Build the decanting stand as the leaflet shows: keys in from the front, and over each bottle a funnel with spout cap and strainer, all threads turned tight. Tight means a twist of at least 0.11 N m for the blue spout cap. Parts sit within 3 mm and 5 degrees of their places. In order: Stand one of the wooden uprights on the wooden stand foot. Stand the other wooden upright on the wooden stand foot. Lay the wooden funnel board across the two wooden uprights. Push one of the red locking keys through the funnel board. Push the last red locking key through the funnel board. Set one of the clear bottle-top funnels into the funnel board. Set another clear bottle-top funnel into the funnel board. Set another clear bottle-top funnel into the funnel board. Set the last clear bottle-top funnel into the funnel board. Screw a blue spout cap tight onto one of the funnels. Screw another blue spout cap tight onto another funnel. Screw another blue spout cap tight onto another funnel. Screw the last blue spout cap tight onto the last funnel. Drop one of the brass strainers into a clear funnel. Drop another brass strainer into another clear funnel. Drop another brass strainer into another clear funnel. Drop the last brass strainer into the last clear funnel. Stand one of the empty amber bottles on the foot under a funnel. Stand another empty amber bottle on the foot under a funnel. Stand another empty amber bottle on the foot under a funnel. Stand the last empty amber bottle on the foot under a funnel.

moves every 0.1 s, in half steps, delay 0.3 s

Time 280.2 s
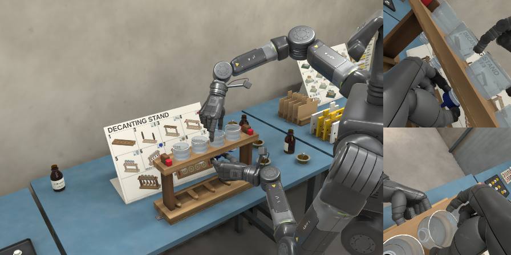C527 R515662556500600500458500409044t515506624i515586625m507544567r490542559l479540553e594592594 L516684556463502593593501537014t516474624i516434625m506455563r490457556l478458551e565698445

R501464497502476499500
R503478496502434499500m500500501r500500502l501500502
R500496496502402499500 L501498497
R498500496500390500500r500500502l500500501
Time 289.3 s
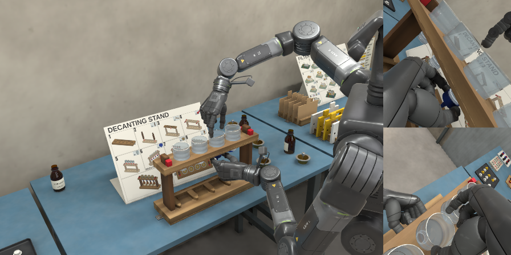C527 R515657556500600499444499417039t514510624i515582626m507544568r490541560l478540555e598588595 L516684556463502593593501537014t517473624i515433625m506455563r490457556l478458551e565698445

Rr500500502
Rr500500502l500500502
Rm500500501l500500502
R500498496r500499501
R499498494 Lt500482495
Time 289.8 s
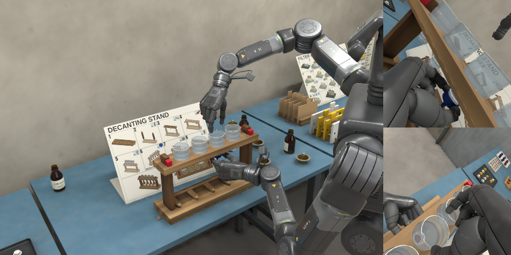C527 R515653556500600499444499417038t514510624i515582626m507543574r490541565l479540558e599586594 L516684556463502593593501537014t517473624i515433625m506455563r490457556l478458551e565698445

hold
hold
hold
L500498496499500503500
L499498494498500505500
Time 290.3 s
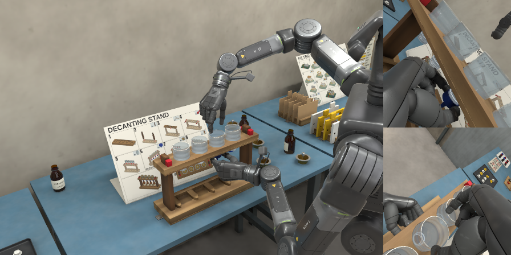C527 R515653556500600499444500417038t514510624i515582626m507543574r490540566l478540560e599586594 L516684556463502593593501537014t516473624i515433625m506455563r490457556l478458551e565698445

hold
hold
hold
Rt501506501i500495500 Lt500491498i501510498
